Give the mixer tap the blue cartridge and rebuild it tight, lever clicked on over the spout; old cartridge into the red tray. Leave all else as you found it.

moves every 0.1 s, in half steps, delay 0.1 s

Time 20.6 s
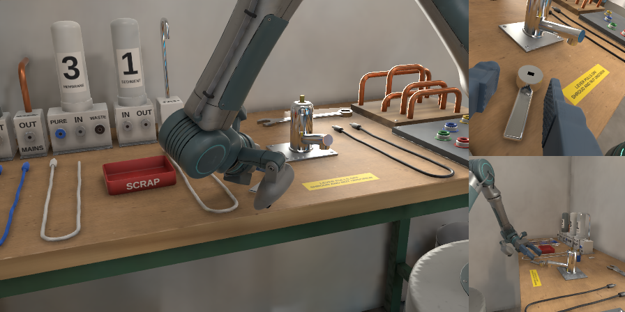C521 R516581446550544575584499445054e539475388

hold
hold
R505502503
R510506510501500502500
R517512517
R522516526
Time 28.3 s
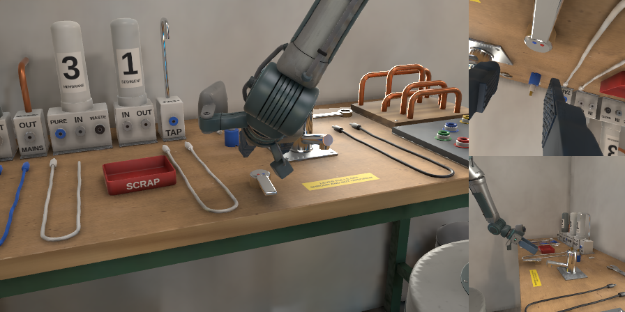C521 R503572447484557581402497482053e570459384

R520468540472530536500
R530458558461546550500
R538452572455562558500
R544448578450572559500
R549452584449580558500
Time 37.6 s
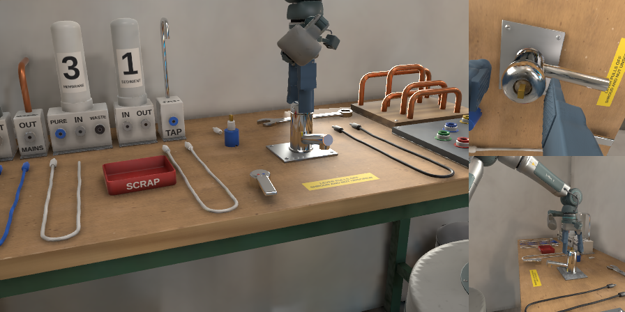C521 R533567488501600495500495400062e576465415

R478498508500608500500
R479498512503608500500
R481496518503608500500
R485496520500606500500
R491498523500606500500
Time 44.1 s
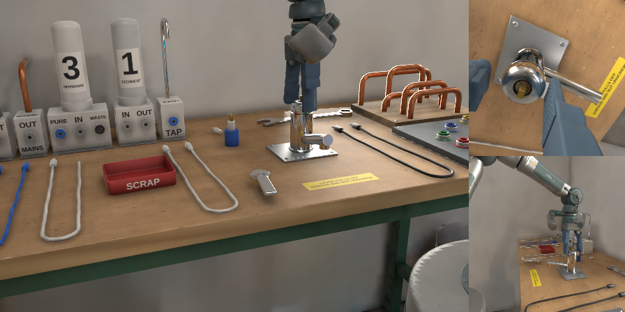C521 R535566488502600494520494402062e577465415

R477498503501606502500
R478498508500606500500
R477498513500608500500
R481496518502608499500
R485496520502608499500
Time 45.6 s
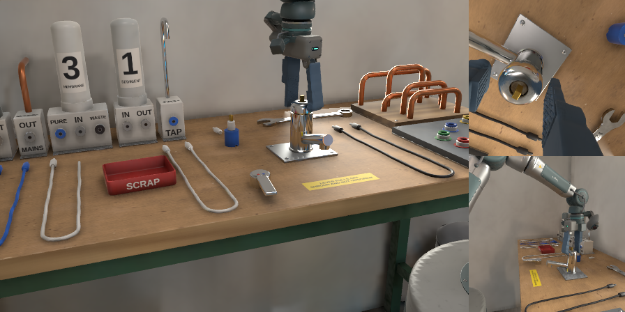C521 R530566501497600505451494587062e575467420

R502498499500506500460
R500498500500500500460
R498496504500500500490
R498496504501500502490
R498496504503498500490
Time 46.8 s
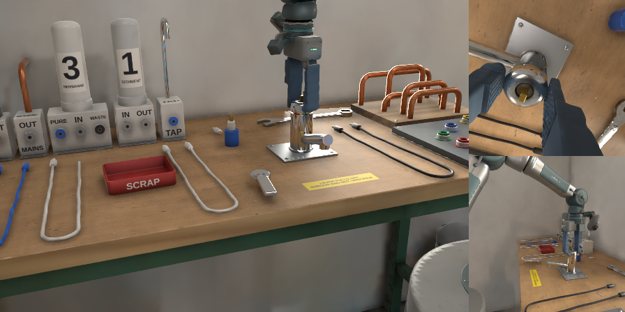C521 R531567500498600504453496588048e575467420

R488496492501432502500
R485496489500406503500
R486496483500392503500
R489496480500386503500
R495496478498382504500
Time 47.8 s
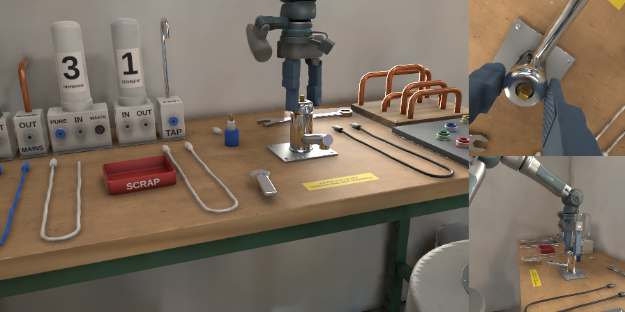C521 R530567490498600497432496427048e575466417

R519498492497382503500
R520498496495382504500
R521498501495382504500
R521498506496382501500
R519498510497382500500
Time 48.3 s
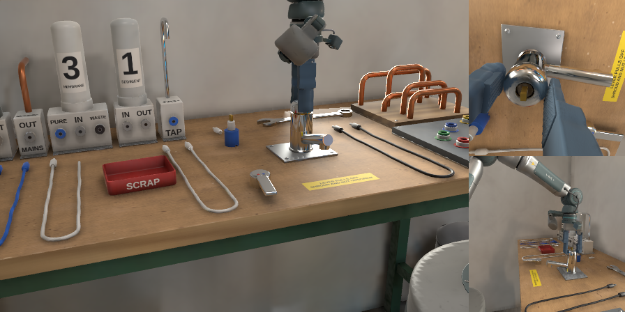C521 R536566489501600496532495405048e577465416

R517498514497384500500
R512498518497384500500
R509498521499384498500
R505498522500386497500
R501498523502396499500
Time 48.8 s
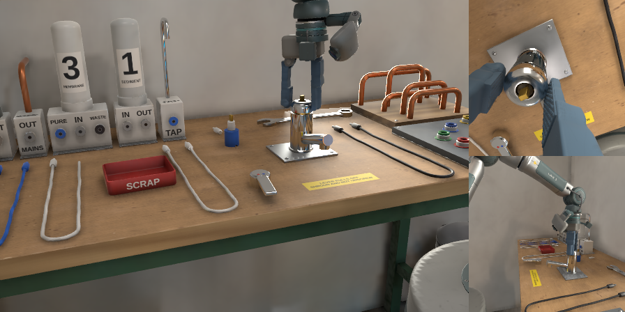C521 R540566494505600498598495482048e577465417

R498498517502420499500
R496498511502448499514
R497500505502474499500
hold
hold
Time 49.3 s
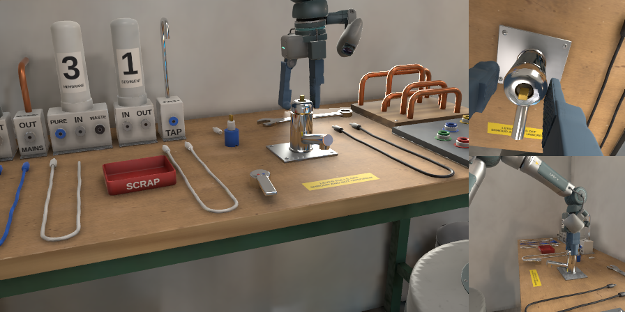C521 R540566497506600501597494524062e577466418

hold
hold
R502498496500506500500
R505496493500518500500
R507496486500544500500
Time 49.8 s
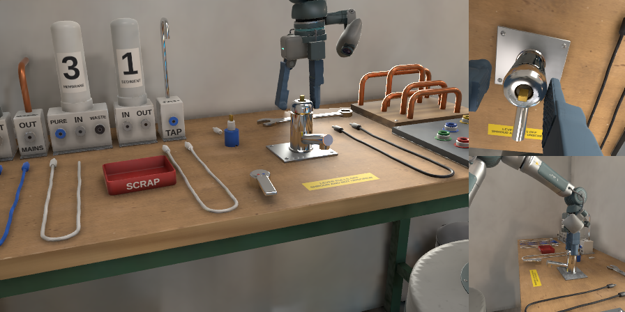C521 R540566497506600501598494517062e577466418

R506494479501572502500
R501496476501592502500
R494496474500602500500
R487498475499606498500
R484498477499606498500
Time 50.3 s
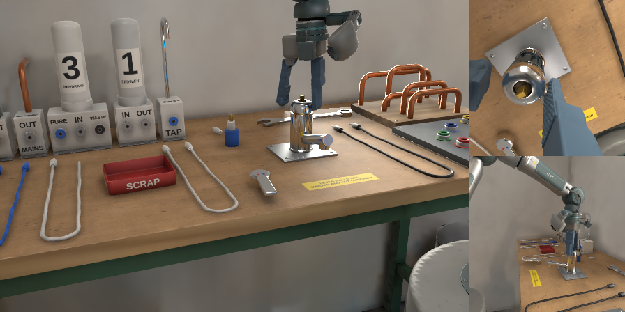C521 R539566491505600496578494438062e578465415

R480498482500608500500
R479498487502608499500
R474498490502608499500
R473498496500606500500
R476498502500606500500
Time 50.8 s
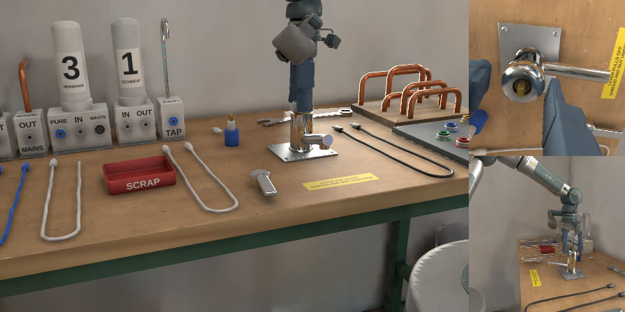C521 R532566488500600494490494401062e576465415

R476498509500608500500
R477496513503608500500
R483496517503608500500
R487496519502608499500
R491498523502608499500
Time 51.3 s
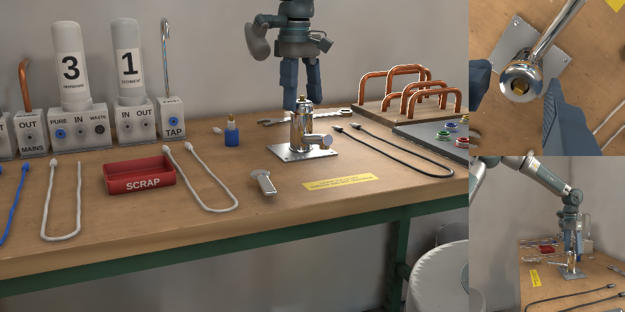C521 R527566492496600497410495456062e575466417

R496498527503606500500
R502498527503606500500
R508496525502608499500
R512498524502608499500
R518498519502602499500
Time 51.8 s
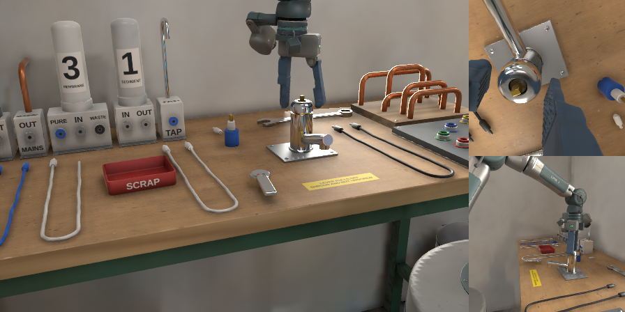C521 R527566499496600502415495552062e574467420

R521498513502594499500
R518500506502570499500
R513500500501544502460
R507500496501522502460
R505498496500506500460
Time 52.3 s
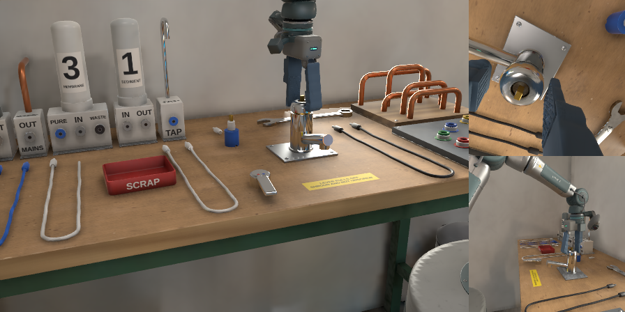C521 R530567501497600505457494590060e575467420

R500498497500500500460
R498496504502500499460
R498496504502500499490
R498496504501498502490
R498496504503498503490
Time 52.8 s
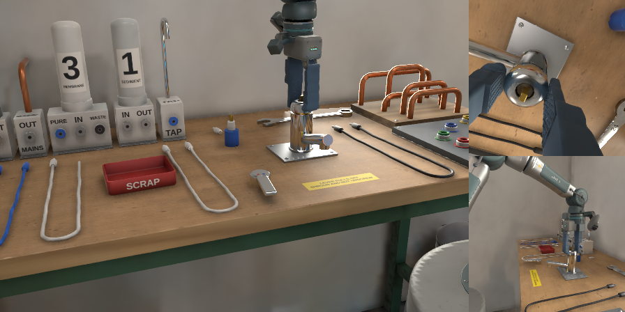C521 R531567500498600504457496590047e575467420

hold
R498496504503500500500
hold
hold
hold
R494496502504484502500
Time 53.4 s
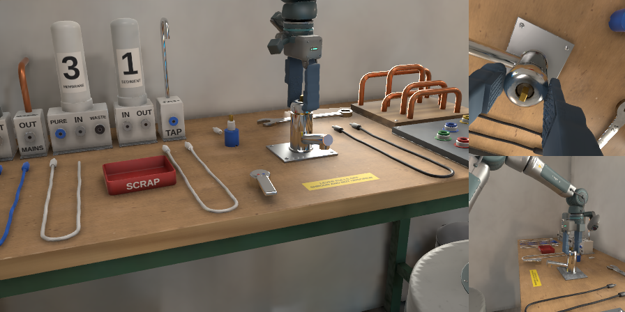C521 R531567500498600503457496590047e575467420

R492496499503462503500
R486496493503432503500
R485498489503404503500
R486498483503388503500
R489498480501384504500
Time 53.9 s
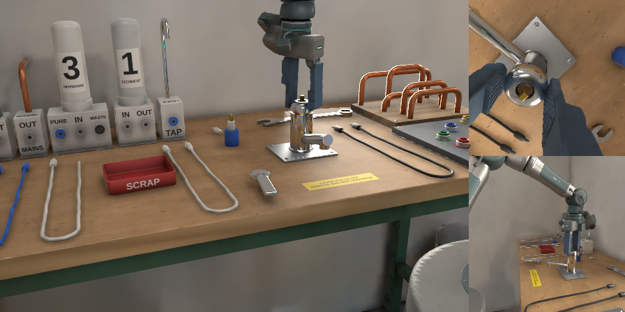C521 R528566498497600502415496552047e574467419

R493498479499382506500
R498498478498382507500
R503498479498382507500
R509498480498382507500
R513498481498380507500
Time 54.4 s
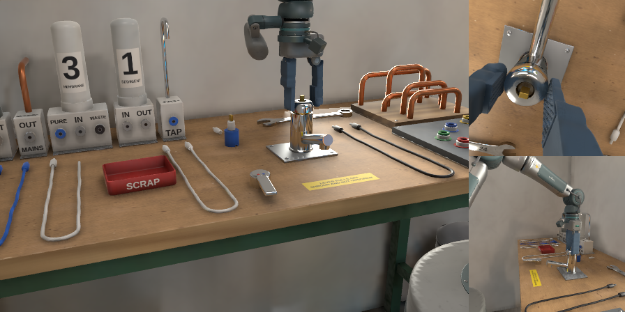C521 R529566492498600497413497450046e575466417

R517500486497380505500
R518500490495382504500
R522500495495382504500
R521500501494380502500
R522500505493380501500
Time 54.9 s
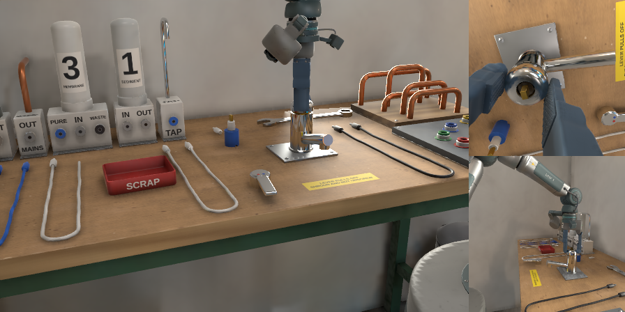C521 R534566489500600497504497400046e577465415

R519500510494382499500
R517500514496382498500
R515500519496382498500
R511500522497382497500
R506498523499386498500
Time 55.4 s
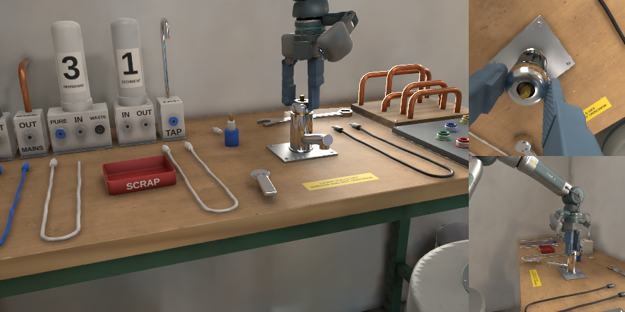C521 R539566493504600498590496457046e578465416

R501496523500394497500
R498496517500420497500
R499496511502448499500
R499498506503474500500
R500498503503490500490
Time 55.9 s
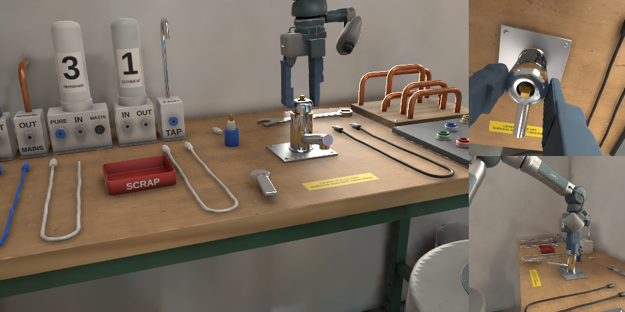C521 R539565497505600501596495529045e577466418

hold
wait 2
R500500500
hold
hold
R500492500
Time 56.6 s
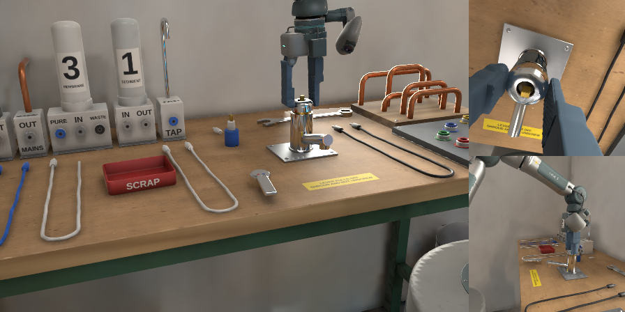C521 R539565497505600501595495531045e577466418

R500482500
R500468500
R502456499500500500500
R502454496500502500500
R498462494500508500500
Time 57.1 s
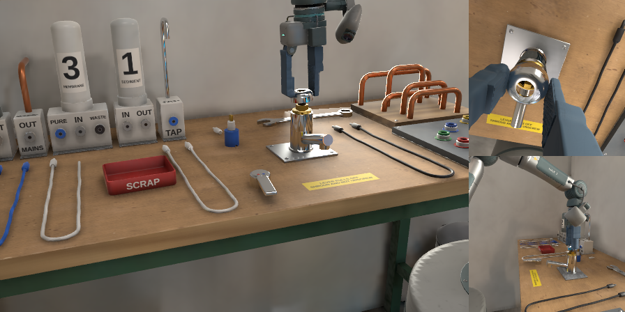C521 R539557497505600502595494530044e578464415

R486476483500524500500
R474490472500542500500
R457504457500564500500
R443516446500584500500
R429532439500596500500
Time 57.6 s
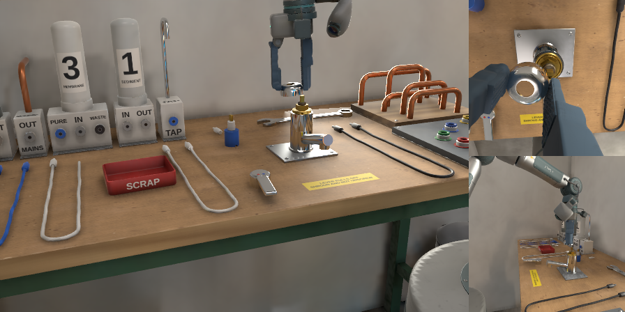C521 R530556489506600499598494482044e576464412

R424548439500600500500
R423562441500598500500
R427570446498592501500
R440572459500574503500
R459572472500554503500
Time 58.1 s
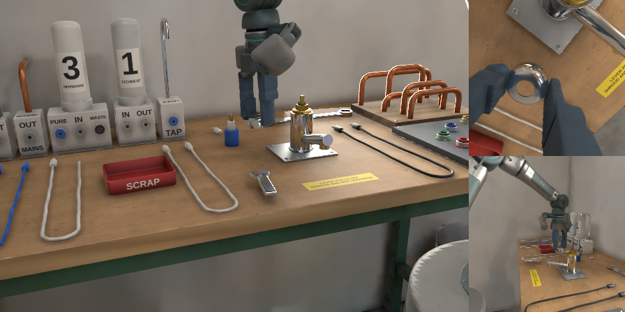C521 R510573474504600495552494415044e566467414

R477568485500532503500
R492562494
R499550498501502502500
R502538499
R503524497
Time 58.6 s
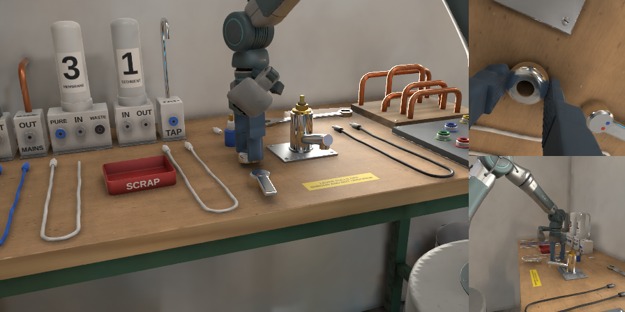C521 R507589472502600494539494408044e560471418

R502512499500500500500
hold
R503510497
hold
hold
R503510497496500498518
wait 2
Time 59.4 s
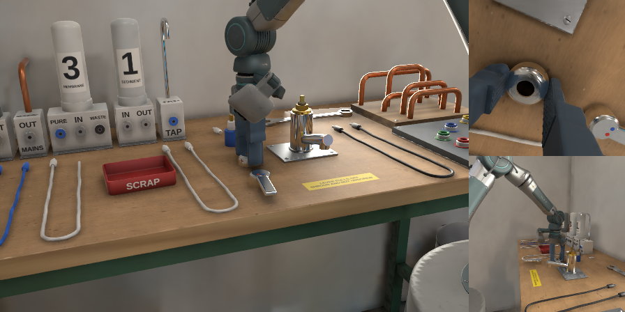C521 R506589472501600496539496408044e560471418

hold
hold
hold
hold
hold
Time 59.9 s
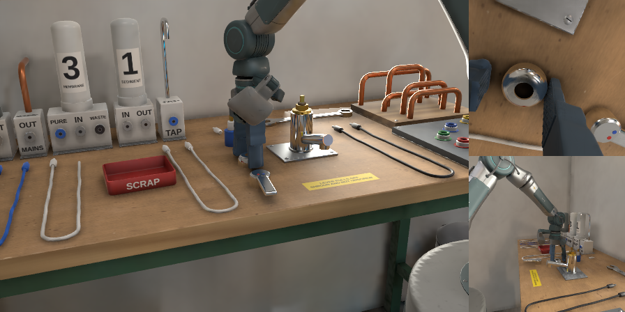C521 R507591472502600495539494408062e560472419

R503490497
R505480493
R505462493500502500500
R503446497500506500500
R503432500500520500500
R504424505499540498479
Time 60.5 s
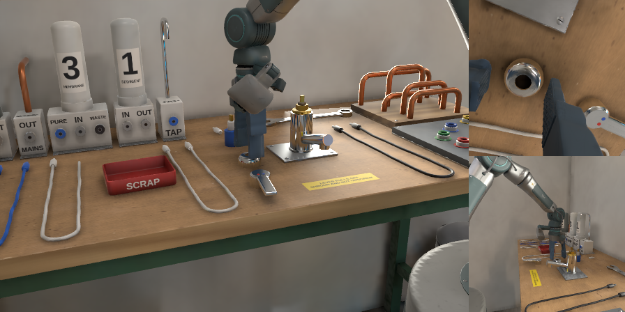C521 R507582472502600494535494407062e563469415

R506422508499566498500
R506422513499586498500
R510424518499598498500
R512430524498604501500
R513444528498606501500
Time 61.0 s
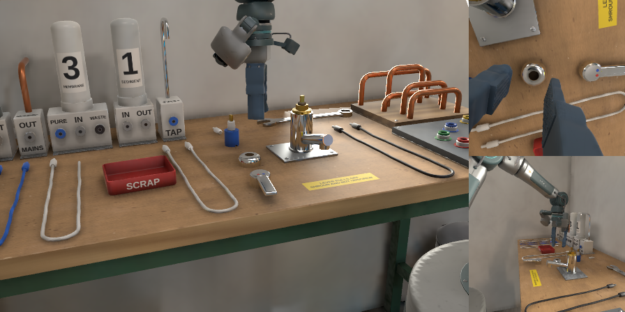C521 R508562476498600493464493407041e570465412

R515460531498608501500
R518478532500608500500
R522490533500606500500
R526496535501606502500
R530498537501608502500
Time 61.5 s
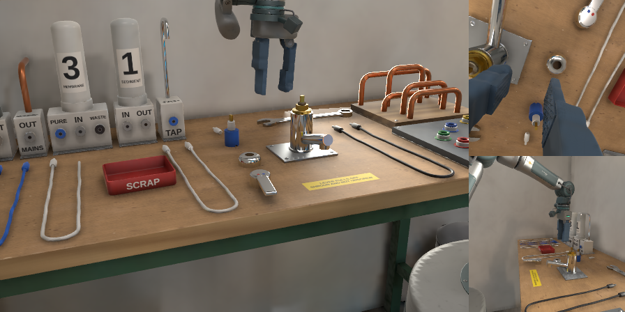C521 R513555485491600498402491481041e573464412

R534496535503608503500
R538496534504608502500
R542498533503606500500
R544502531503606500500
R546504527503608500500
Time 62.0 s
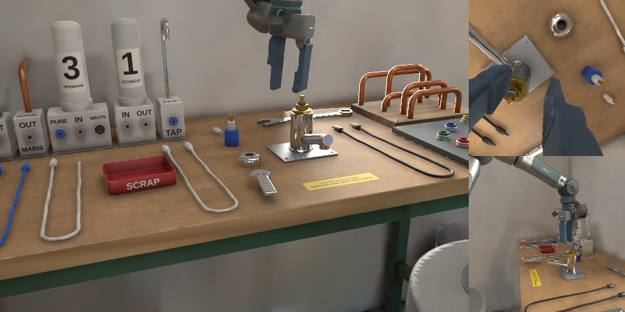C521 R522555495492599508432488572041e577463412

R546506522504606499500
R544508516504596499500
R539508512503582497500
R528504508502558499500
R517502504502534499500
